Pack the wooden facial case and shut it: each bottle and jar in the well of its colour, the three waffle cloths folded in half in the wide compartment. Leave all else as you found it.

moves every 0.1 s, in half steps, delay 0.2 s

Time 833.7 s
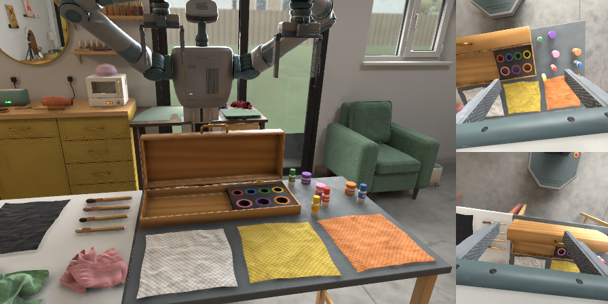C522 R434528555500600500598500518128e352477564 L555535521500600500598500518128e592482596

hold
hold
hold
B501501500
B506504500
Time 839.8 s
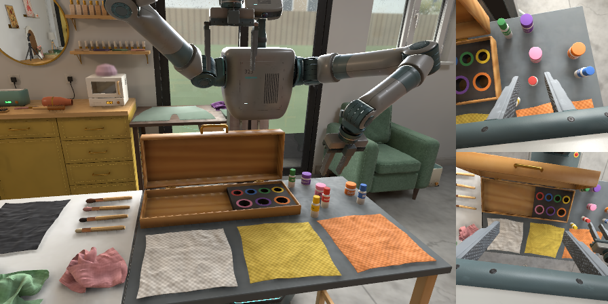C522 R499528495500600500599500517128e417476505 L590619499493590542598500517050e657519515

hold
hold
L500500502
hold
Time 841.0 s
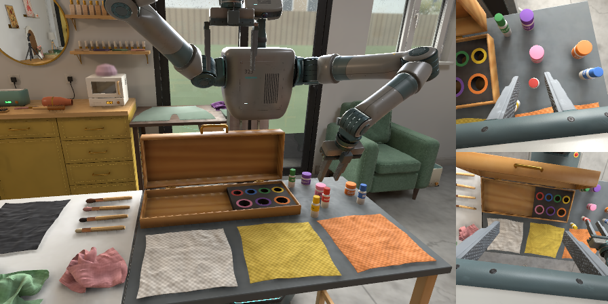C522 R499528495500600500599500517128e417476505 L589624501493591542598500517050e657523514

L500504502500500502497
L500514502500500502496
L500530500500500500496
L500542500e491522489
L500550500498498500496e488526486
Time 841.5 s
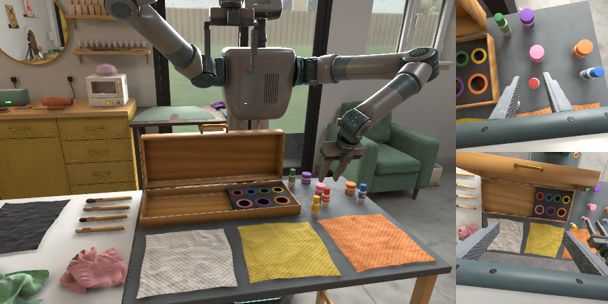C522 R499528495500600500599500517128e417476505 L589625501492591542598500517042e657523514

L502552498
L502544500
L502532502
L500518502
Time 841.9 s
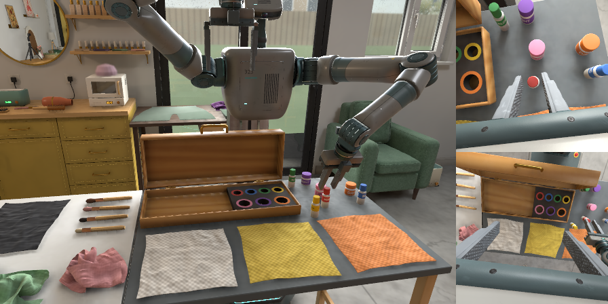C522 R499528495500600500599500517128e417477505 L590633500492591541598500518038e656527512

hold
L500502502500500500497
L500500502500500500496
L500498502500500500496
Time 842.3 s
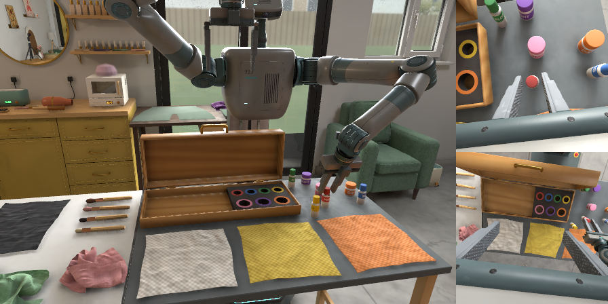C522 R499528495500600500599500517128e417476505 L590637500492591541598500518038e656530512

hold
L500498502500500500496
hold
L500498502500500500496
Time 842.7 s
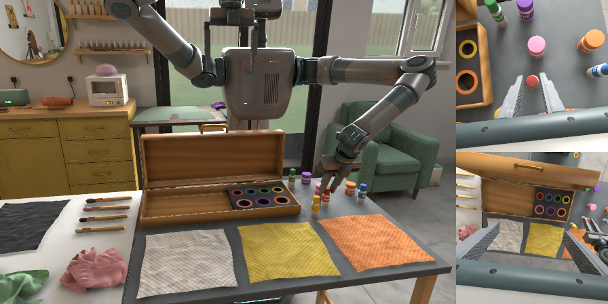C522 R499528495500600500599500517128e417476505 L590637500492591541598500518027e656530512

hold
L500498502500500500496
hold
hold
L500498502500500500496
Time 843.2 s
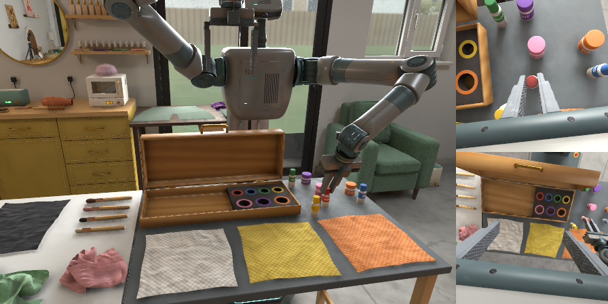C522 R499528495500600500599500517128e417476505 L590637500492591541598500518022e656530512

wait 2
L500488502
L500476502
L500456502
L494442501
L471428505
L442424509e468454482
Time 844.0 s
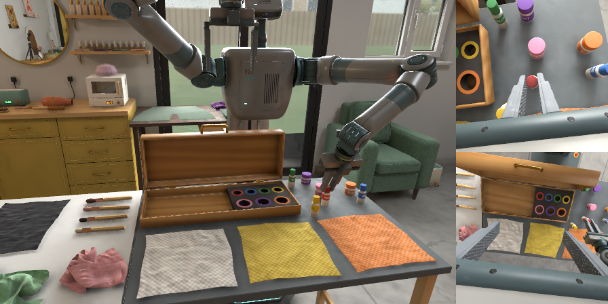C522 R499528495500600500599500517128e417476505 L590634500492591541598500518022e656529512

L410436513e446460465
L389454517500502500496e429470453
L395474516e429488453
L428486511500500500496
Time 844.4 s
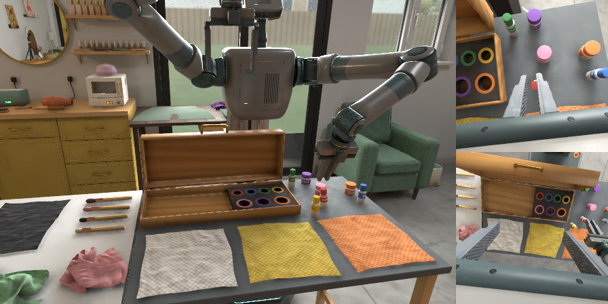C522 R499528495500600500599500517128e417476505 L583623501492591541598500518018e653522511

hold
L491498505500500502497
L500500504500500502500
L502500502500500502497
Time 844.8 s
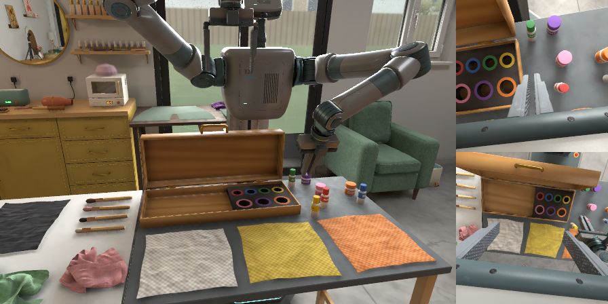C522 R499528495501600500599499517128e417476505 L569619503493591541598500518010e644519505

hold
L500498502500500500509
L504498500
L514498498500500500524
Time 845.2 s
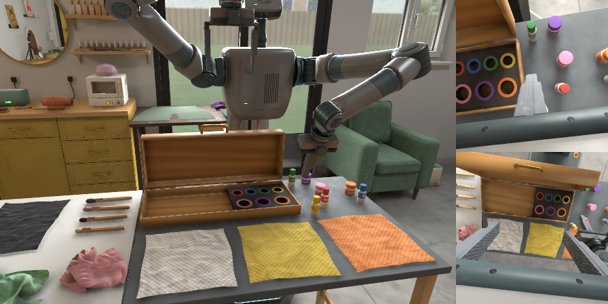C522 R499528495500600500599500517128e417476505 L569620503492591541598501518000e644520505

L529500491
L546500487500500500519
L558502485
L566502484
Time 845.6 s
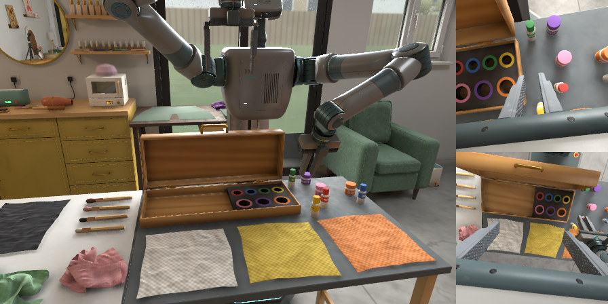C522 R499528495500600500599500517128e417476505 L571620502492591541598501518027e645520506

L568508488e535508524
L565518498e533506524
L554534504e526518517
L541552507
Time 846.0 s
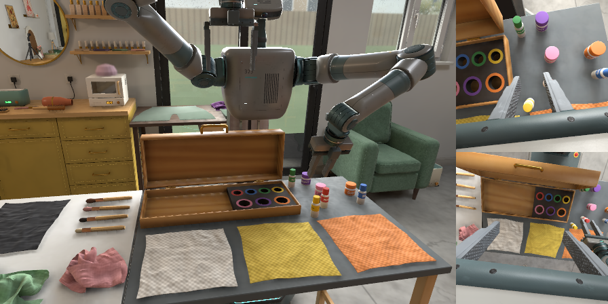C522 R499528495500600500599500517128e417476505 L580620499492591541598501518046e652521510

L527566507
L516574504
L506572503
L502566502
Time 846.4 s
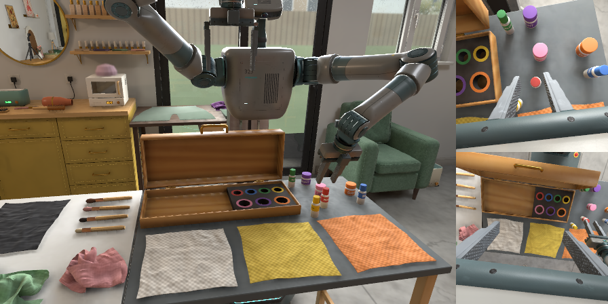C522 R499528495500600500599500517128e417476505 L588627500492591541598501518046e656525512

L500554502e486532486
L500540502e487520488
L500524502e489512491
Le495508495
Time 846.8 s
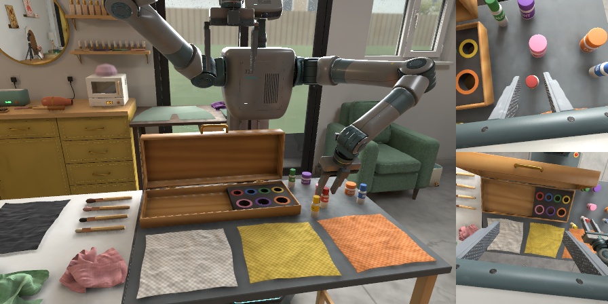C522 R499528495500600500599500517128e417476505 L589639500492591542598500518046e655532511

hold
L500500502500500498495
hold
L500498502
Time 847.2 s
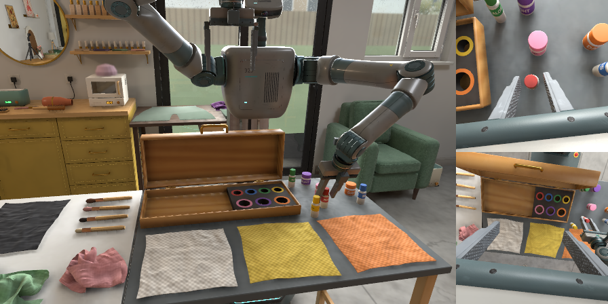C522 R499528495500600500599500517128e417476505 L589642500492591542598500518046e654533510

L500498502500500500495
hold
L500498502498500500495
hold
